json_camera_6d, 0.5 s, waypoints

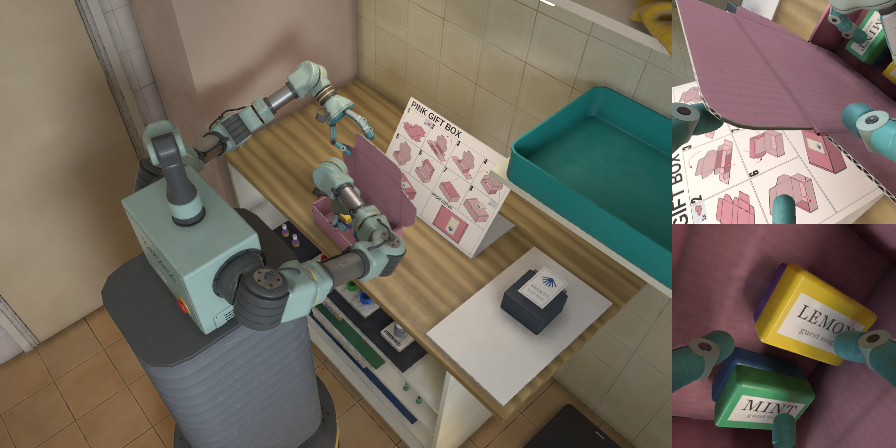R 59 -20 1777, 31 46 83, 76 -65 8, 74, tips 0 -46 147, 39 23 147, -39 23 146. L 75 -242 1735, 63 78 0, -76 61 20, 87, tips 0 51 146, 45 -26 146, -44 -25 147. Base. Camera 2191, -5 -65 -76
{"right": {"position": [0.059, -0.020, 1.777], "rotation": [-0.576, -0.604, 0.551, 0.756, -0.650, 0.079], "gripper": 0.074, "thumb": [0.000, -0.046, 0.147], "index": [0.039, 0.023, 0.147], "middle": [-0.039, 0.023, 0.146]}, "left": {"position": [0.075, -0.242, 1.735], "rotation": [-0.156, 0.122, -0.980, -0.765, 0.613, 0.198], "gripper": 0.087, "thumb": [0.000, 0.051, 0.146], "index": [0.045, -0.026, 0.146], "middle": [-0.044, -0.025, 0.147]}, "base": [0.000, 0.000, 0.000]}

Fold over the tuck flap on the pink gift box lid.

{"right": {"position": [0.059, -0.012, 1.787], "rotation": [-0.578, -0.603, 0.550, 0.751, -0.657, 0.069], "gripper": 0.074, "thumb": [0.000, -0.046, 0.147], "index": [0.039, 0.023, 0.147], "middle": [-0.039, 0.023, 0.146]}, "left": {"position": [0.075, -0.241, 1.734], "rotation": [-0.151, 0.129, -0.980, -0.760, 0.619, 0.198], "gripper": 0.087, "thumb": [0.000, 0.051, 0.146], "index": [0.045, -0.026, 0.146], "middle": [-0.044, -0.026, 0.147]}, "base": [0.000, 0.000, 0.000]}
